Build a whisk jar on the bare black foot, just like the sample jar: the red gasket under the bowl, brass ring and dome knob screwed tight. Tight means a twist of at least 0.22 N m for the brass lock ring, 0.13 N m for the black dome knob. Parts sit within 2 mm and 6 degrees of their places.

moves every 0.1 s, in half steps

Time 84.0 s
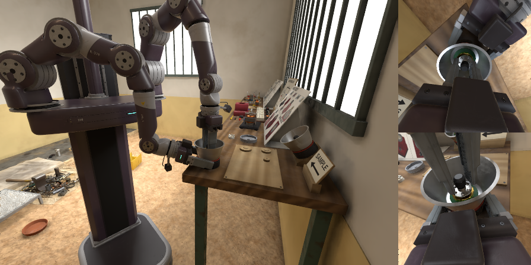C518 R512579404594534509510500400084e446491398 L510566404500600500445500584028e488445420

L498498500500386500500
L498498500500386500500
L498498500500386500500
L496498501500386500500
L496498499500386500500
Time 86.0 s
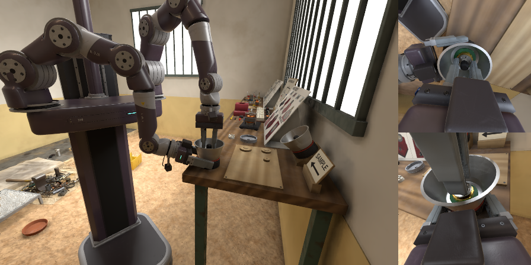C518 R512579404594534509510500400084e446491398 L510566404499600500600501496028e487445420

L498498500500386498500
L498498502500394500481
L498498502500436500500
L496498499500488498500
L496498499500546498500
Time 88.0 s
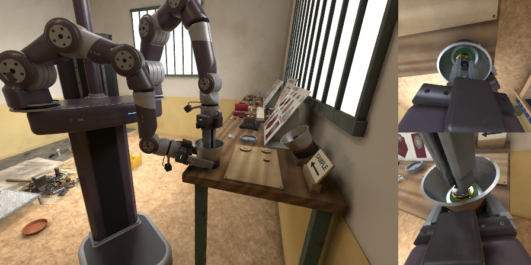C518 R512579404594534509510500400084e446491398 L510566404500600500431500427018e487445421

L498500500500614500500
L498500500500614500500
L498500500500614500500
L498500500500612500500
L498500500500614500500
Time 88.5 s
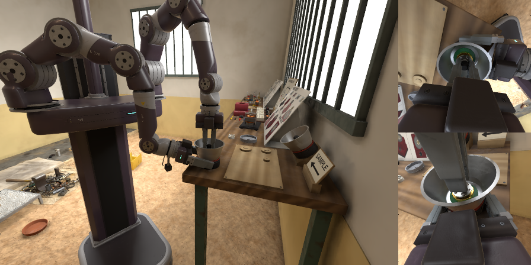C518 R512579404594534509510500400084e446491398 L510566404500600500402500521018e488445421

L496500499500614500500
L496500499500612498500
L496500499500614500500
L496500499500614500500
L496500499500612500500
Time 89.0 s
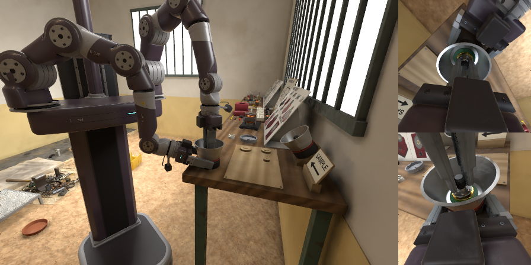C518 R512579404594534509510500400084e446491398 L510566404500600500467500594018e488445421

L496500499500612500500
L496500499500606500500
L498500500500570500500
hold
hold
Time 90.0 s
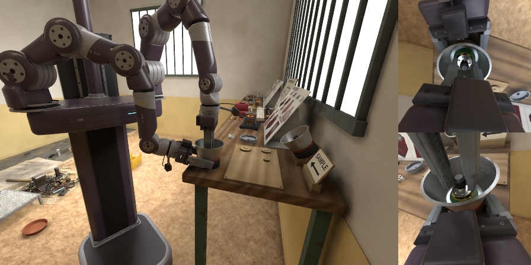C518 R512579404594534509510500400084e446491398 L510566404500600500513500599032e487445421

L498498500500390500500
L496498499500386498500
L498498502500386498500
L498498502500386500500
L498498502500388500500
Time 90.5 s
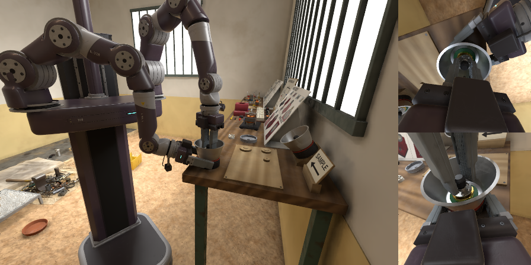C518 R512579404594534509510500400084e446491398 L510566404500600500422500563028e487445421

L496498499500386500500
L496498499500386500500
L498498500500386500500
L498500502500386500500
L498498502500388500500
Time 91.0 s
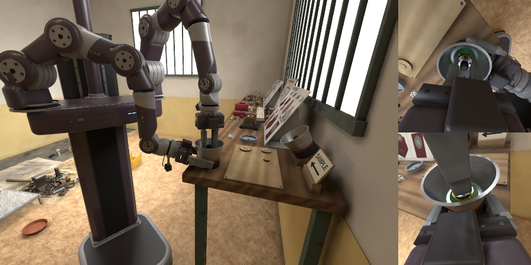C518 R512579404594534509510500400084e446491398 L510566404500600500406500466028e487445421

L498498500500386500500
L498498500500386500500
L496498499500386500500
L496498499500388500500
L498498500500386500500
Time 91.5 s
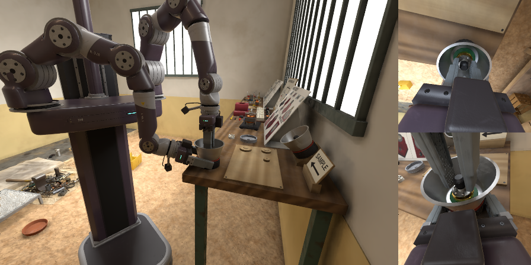C518 R512579404594534509510500400084e446491398 L509566404500600500470500405028e487445420

L498498502500386500500
L498498502500388498500
L498498500500388498500
L498498500498386500500
L498498500498386500500
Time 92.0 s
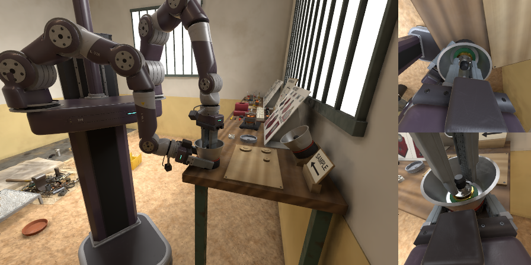C518 R512579404594534509510500400084e446491398 L510566404500600500573500432028e487445421

L498498502500386500500
L496498499500386500500
L498498500500386498500
L498498500500388498500
L498498500500386500500
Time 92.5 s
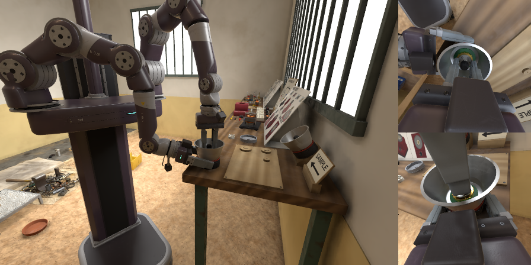C518 R512579404594534509510500400084e446491398 L510566404500600500596500527028e487445421

L498498500500394500481
L498498502500436500500
L498498502500488498500
L496498501500546498500
L496498499500590500500
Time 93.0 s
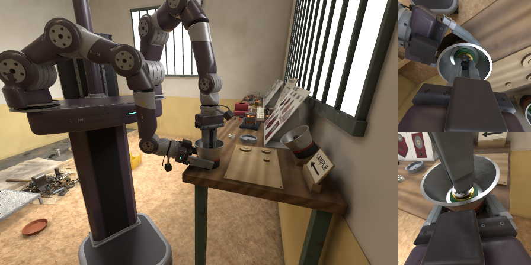C518 R512579404594534509510500400084e446491398 L510566404500600500591500542018e487445421

L496498499500610500500
L498498500500614500500
L498498500500614500500
L498498500500614500500
L498498502500614500500
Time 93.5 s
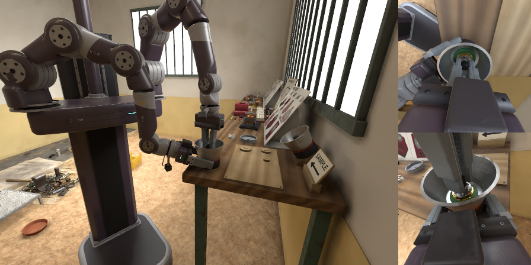C518 R512579404594534509510500400084e446491398 L510566404500600500583500444018e487445421

L498498500500612500500
L498498500500612500500
L498498500500614500500
L498498500500614500500
L498498500500614500500
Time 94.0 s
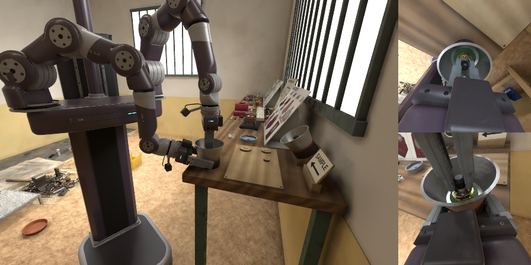C518 R512579404594534509510500400084e446491398 L509566404500600500496500400018e487445421

L498498500500614500500
L498500500500612500500
L498500500500614500500
L498500500500614500500
L498500500500614500500
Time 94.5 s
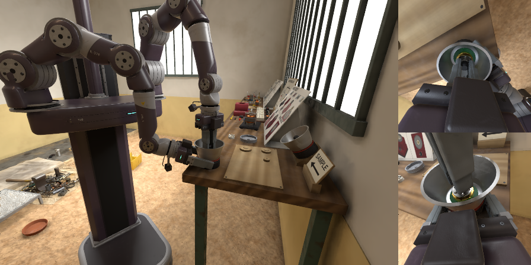C518 R512579404594534509510500400084e446491398 L510566404500600500413500451018e487445421

L498500500500614500500
L498500500500614500500
L496500499500612500500
L496500499500612500500
L496500499500614500500
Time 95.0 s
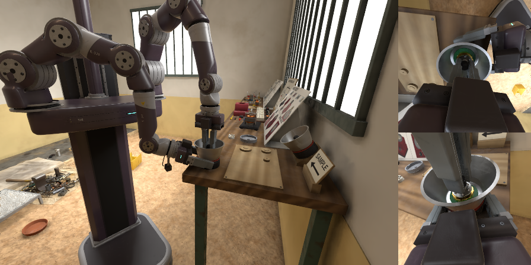C518 R512579404594534509510500400084e446491398 L510566404500600500413500549018e487445421

L496500499500614500500
L496500499500614500500
L496500499500612500500
L496500499500612500500
L496500499500612500500
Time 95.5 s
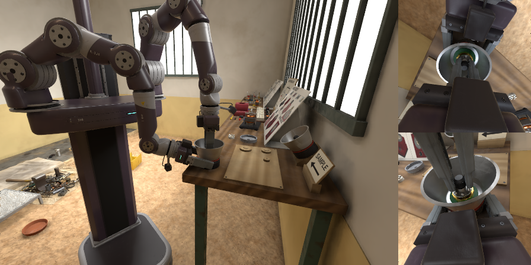C518 R511579404594534509510500400084e446491398 L510566404500600500496500600018e487445421

L496500499500608500500
L496500501500570500500
hold
hold
hold
L498498500500496500515
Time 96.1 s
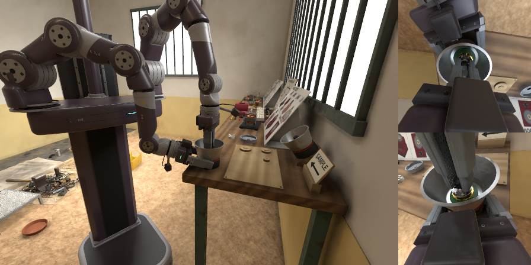C518 R511579404594534509510500400084e446491398 L510566404500600500536500593018e487445421

L498498500500486500510
L498498500500448500500
L496498501500410500500
L498498502500390500500
L498498500500386500500
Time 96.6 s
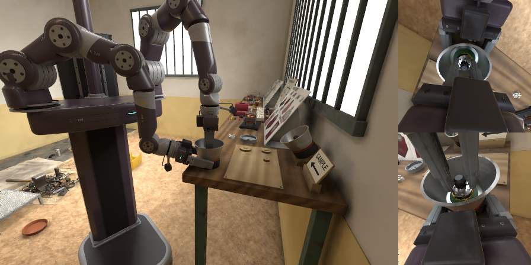C518 R511579404594534509510500400084e446491398 L510566404500600500482500598028e487445421

L498498500500388500500
L498498500500386500500
L498498502500386500500
L498498500500386500500
L496498499502386500500
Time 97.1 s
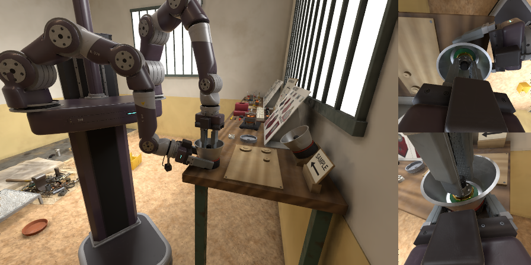C518 R512579404594534509510500400084e446491398 L510566404500600499407500536028e488445421

L496498499502388500500
L498498502500388500500
L498498502500386498500
L498498500500386500500
L498498500500386500500
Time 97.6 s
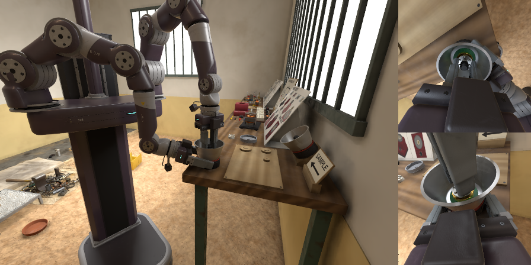C518 R512579404594534509510500400084e446491398 L510566404500600500420500439028e487445420

L498498500500386500500
L498498500500386500500
L498498500500388500500
L498498502500388498500
L496498501500386498500
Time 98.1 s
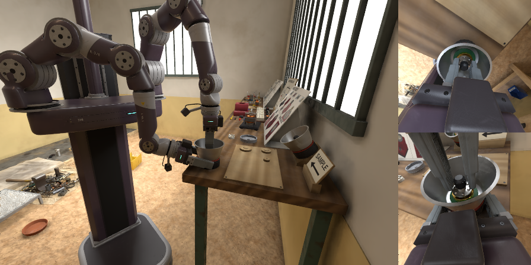C518 R512579404594534509510500400084e446491398 L510567404500600500500500400028e487445420

L496498499500386500500
L498498500498388500500
L498498500500388500500
L498498502500386500500
L498498500500386498500
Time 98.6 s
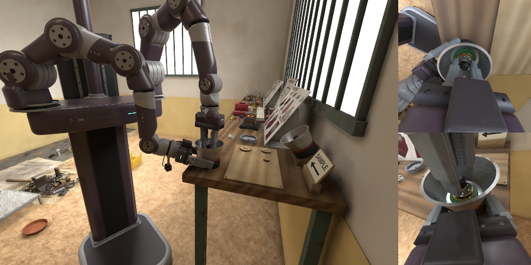C518 R512579404594534509510500400084e446491398 L509567404499600500586501448028e488445421

L498498500500388498500
L496498499500386500500
L498498500500386500500
L498498500500394498480
L498498500500436498500
